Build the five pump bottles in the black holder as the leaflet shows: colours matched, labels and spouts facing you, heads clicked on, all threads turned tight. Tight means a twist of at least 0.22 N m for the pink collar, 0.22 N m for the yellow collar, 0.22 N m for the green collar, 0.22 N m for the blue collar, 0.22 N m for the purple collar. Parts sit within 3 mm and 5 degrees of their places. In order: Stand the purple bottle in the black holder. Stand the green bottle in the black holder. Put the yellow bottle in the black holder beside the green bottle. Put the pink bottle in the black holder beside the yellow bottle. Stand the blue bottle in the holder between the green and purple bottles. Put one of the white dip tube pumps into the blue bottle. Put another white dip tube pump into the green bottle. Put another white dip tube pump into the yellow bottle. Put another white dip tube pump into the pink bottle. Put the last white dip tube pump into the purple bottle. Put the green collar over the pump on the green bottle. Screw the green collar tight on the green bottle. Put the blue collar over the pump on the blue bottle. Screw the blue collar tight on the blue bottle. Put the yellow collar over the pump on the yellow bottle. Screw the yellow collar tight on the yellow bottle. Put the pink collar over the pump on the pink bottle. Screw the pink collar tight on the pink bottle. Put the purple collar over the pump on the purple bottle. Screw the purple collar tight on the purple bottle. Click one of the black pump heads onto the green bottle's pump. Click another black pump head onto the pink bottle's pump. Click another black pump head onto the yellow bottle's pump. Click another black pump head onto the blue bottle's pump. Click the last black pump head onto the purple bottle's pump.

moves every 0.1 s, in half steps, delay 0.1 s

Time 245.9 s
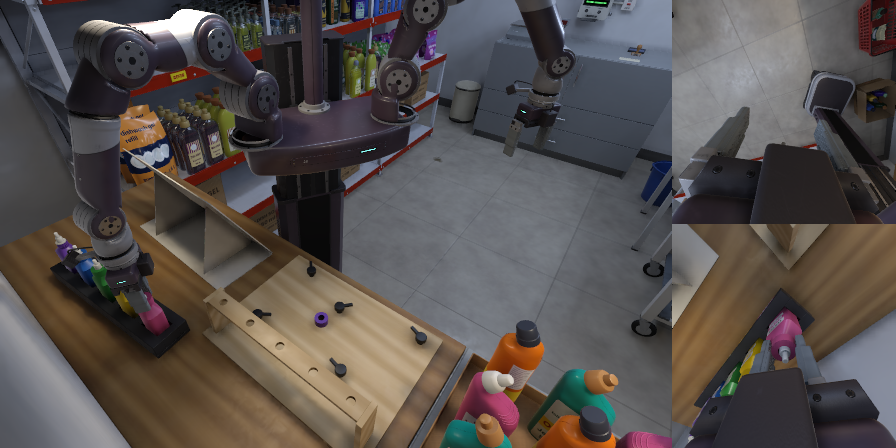C539 R398657378500600500521500402032e414537404 L627618479499600500407499463094e582508486

R500500500501612502500
R500500500500612500490
R500500500500612500500
R500500500500612500500
R500500500500612500500
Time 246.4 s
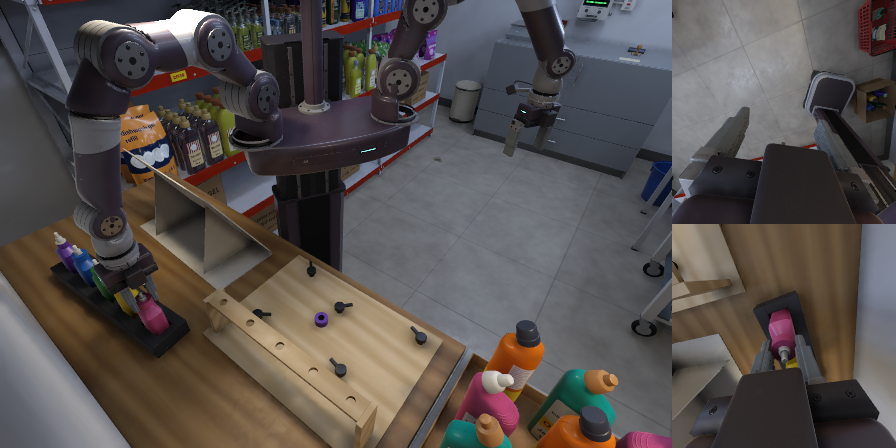C539 R398657378500600500426500432032e414537404 L627618479499600500407499463094e582508486

R500500500498614501500
R500500500498612501500
R500500500498612501500
R500500500498614501500
R500500500498612501500
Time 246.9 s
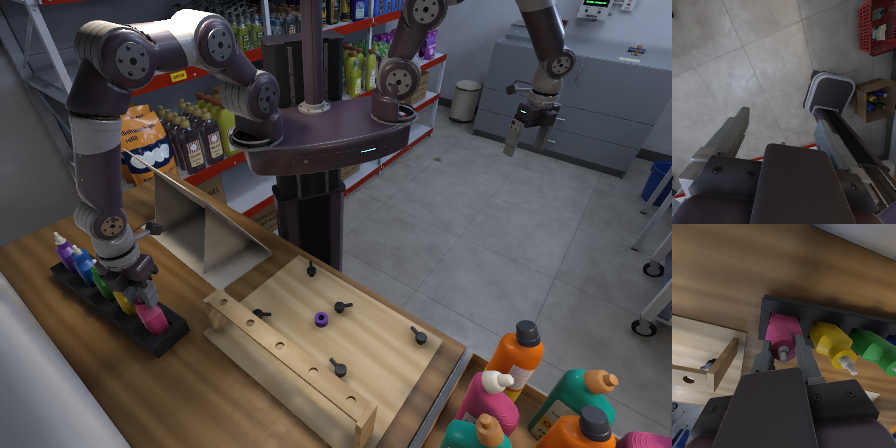C539 R398657378500600500404499529032e415538404 L627618479499600500407499463094e582508486

R500500500500612500500
R500500500500612500500
R500500500498612501500
R500500500498614501500
R500500500497614499500
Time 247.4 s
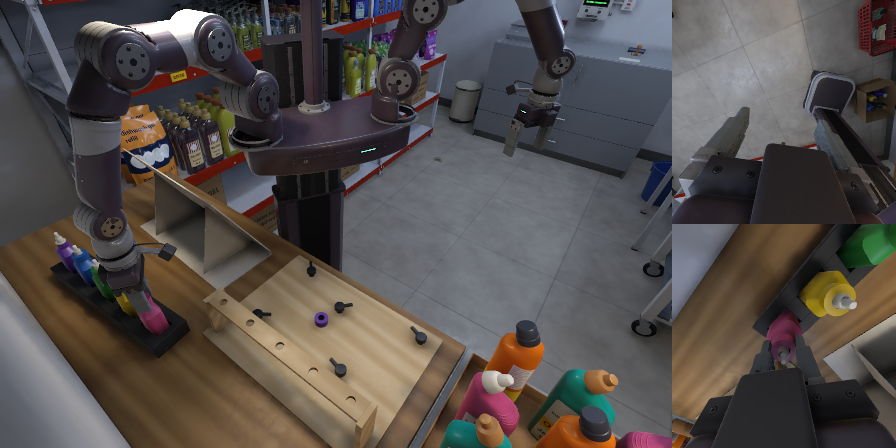C539 R398657378499600501486499599032e415538404 L627618479499600500407499463094e582508486

R500500500497612499500
R500500500498612501500
R499500498498612501500
R499500498498612501500
R499500498498612501500
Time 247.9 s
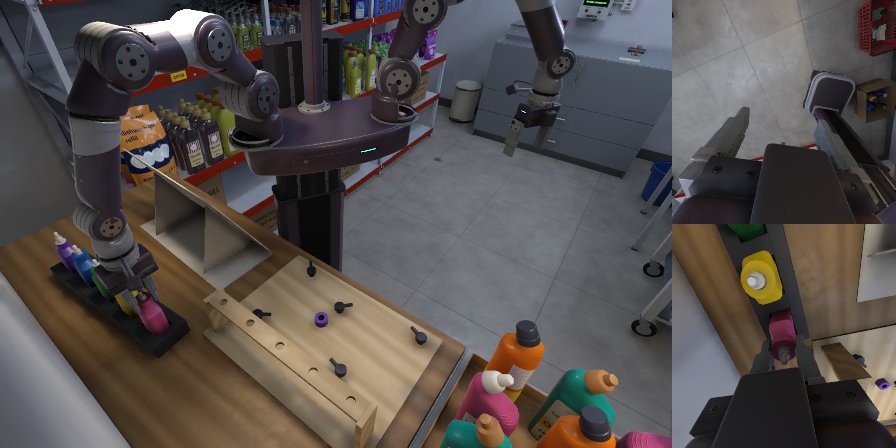C539 R398658378500600501571499570032e414538404 L627618479499600500407499463094e582508486

R500500500498612501500
R498500501499612503500
R498498501499606503500
R500498500499568503500
hold
